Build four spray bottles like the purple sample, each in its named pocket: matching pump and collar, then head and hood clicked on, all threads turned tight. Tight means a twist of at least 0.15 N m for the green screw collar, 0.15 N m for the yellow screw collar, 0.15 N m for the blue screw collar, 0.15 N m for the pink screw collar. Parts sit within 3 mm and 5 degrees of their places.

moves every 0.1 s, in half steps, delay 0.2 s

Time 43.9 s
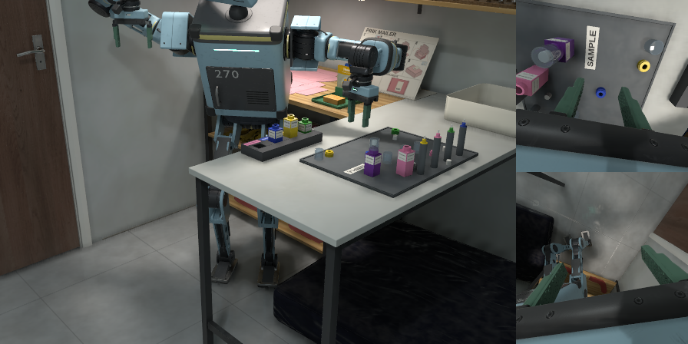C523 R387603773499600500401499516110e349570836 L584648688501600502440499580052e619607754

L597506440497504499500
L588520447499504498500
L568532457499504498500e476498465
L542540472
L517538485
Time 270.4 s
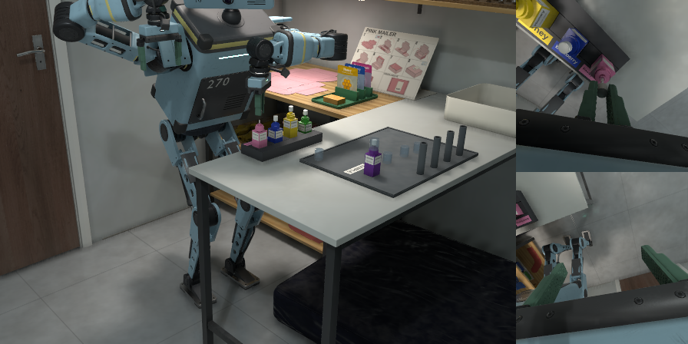C523 R425603692500600499420499440110e353570709 L503648714500600500469500405015e567598755

L503512501
L503522501502500499500
L500520500e496502497
L499514498
L500518500
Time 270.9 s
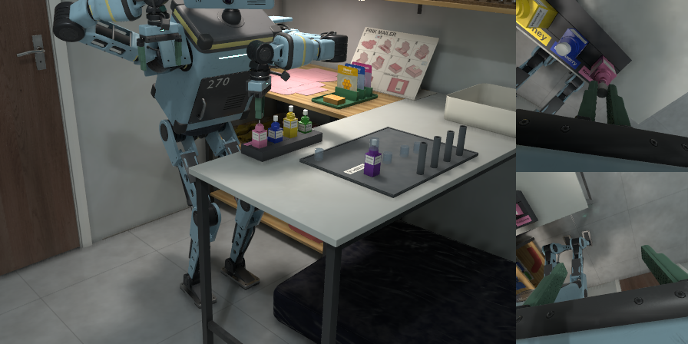C523 R425603693500600499420499440110e353571709 L503651714501600501469501405015e567600755

L500524500
L502528499
L502530499
L500528500
L501528502
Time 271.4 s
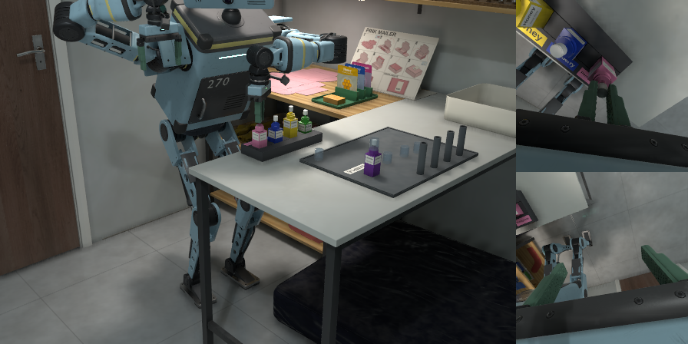C523 R425603693500600499420499440110e353571709 L503654714500600501469501405015e567601755

hold
L503526501
L503514501
L501502502
L501494502
L500490500
